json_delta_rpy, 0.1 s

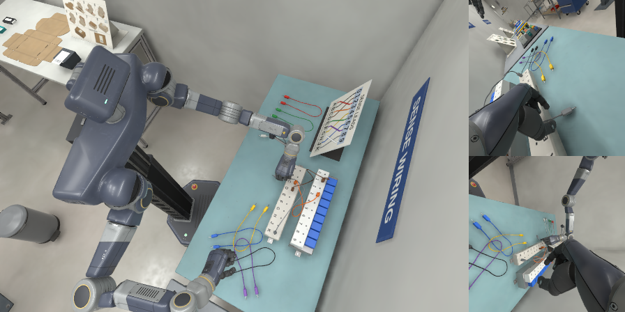R 401 -371 307, 56 10 -82, -17 99 0, 14, tips 15 26 124, 15 68 125, 6 43 74, -10 40 66, -22 39 59. L 566 50 63, 6 -3 -100, 41 91 0, 15, tips 15 -26 124, 15 -68 125, 6 -44 74, -10 -40 66, -22 -39 59. Base. Camera 522 -411 1222, -15 42 -89, 99 11 -12

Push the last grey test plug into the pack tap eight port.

{}
